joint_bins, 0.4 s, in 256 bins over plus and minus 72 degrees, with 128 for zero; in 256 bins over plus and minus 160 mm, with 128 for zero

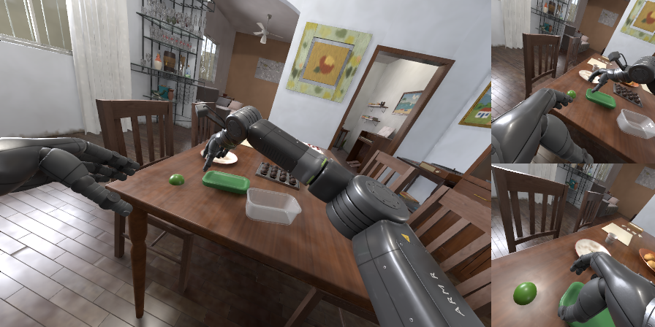R joints 135 35 -94 65 77 -64 57, 808 -233 82, 17 24 -96, 94 -32 9, 68, tips 15 6 124, 23 87 125, 6 90 125, -10 40 66, -21 39 60. L joints 147 40 -99 110 83 -34 103, 599 -27 144, -3 -82 -57, -100 4 0, 96, tips 16 12 123, 21 -105 124, 4 -106 125, -13 -107 122, -28 -105 102. Torso joints 29. Camera 322 -49 326, 75 -53 -39, -47 -85 24

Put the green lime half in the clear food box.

125 113 131 114 134 126 92 176 128 127 128 128 128 128 128 124 128 128 128 128 128 128 128 128 128 128 128 128 128 128 254 128 128 128 128 128 128 128 128 128 128 128 128 128 128 128 128
